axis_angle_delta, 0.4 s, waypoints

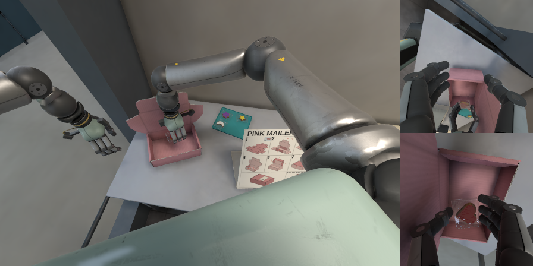R 541 -31 125, 5 0 -100, -98 -19 -5, 48, tips 0 -34 145, 23 30 147, 0 31 147, -23 31 146. L 532 229 188, -1 -17 -99, 100 -1 -1, 67, tips 0 44 145, 23 -41 147, 0 -41 147, -23 -41 147. Base. Head -17 56. Camera 124 -20 733, 53 -16 -83, -30 -96 0

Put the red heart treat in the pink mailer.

right position: 0.0 5.9 -3.7; rotation: 0.04 -0.05 -1.00 11.7; gripper: 3.3; thumb: 0.0 0.9 -0.2; index: 0.0 -0.6 -0.1; middle: 0.0 -0.5 -0.1; ring: 0.0 -0.6 -0.1
left position: 0.0 0.0 0.0; gripper: 6.8; thumb: 0.0 0.0 0.0; index: 0.0 0.0 0.0; middle: 0.0 0.0 0.0; ring: 0.0 0.0 0.0
base: 0.0 0.0 0.0
head: 0.1 0.0
